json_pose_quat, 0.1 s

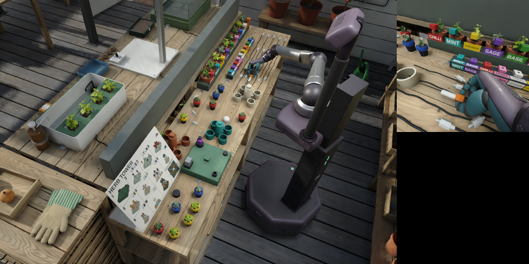R 622 -195 23, -20 42 -88, 90 43 0, 9, tips 15 29 124, 16 62 126, 6 44 74, -10 40 66, -22 39 60. Base. Camera -479 1282 1461, 49 -44 -75, -65 -76 3
{"arm": {"position": [0.622, -0.195, 0.023], "rotation": [0.204, -0.517, -0.821, -0.129], "gripper": 0.009, "thumb": [0.015, 0.029, 0.124], "index": [0.016, 0.062, 0.126], "middle": [0.006, 0.044, 0.074], "ring": [-0.010, 0.040, 0.066], "little": [-0.022, 0.039, 0.060]}, "base": [0.000, 0.000, 0.000]}

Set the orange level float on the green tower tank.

{"arm": {"position": [0.622, -0.195, 0.016], "rotation": [0.203, -0.517, -0.821, -0.129], "gripper": 0.000, "thumb": [0.015, 0.033, 0.124], "index": [0.017, 0.055, 0.126], "ring": [-0.010, 0.041, 0.066], "little": [-0.021, 0.039, 0.060]}}
